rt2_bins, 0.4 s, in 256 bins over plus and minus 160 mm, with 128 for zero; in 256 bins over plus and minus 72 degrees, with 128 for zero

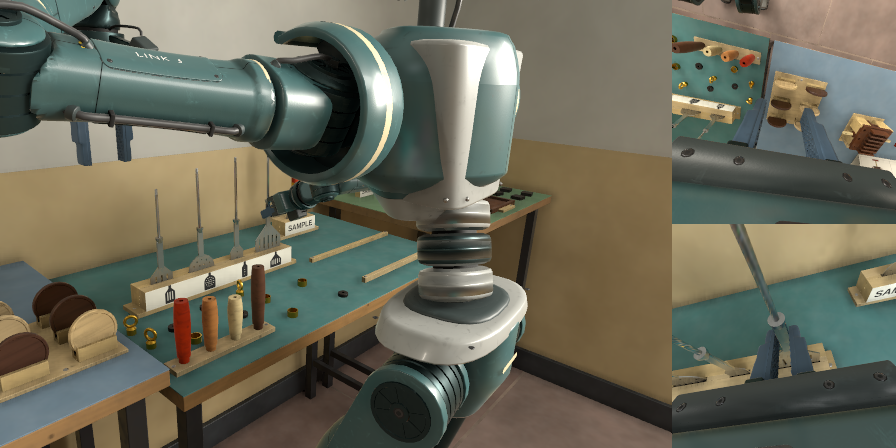R 529 -200 149, 86 -7 -50, -8 -100 0, 13. L 322 329 380, 0 0 -100, 8 100 0, 42. Base. Camera -313 681 502, 56 -78 -30, -80 -59 4

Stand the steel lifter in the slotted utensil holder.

0 128 128 115 128 128 129 255 128 128 128 128 128 128 157 128 128 128
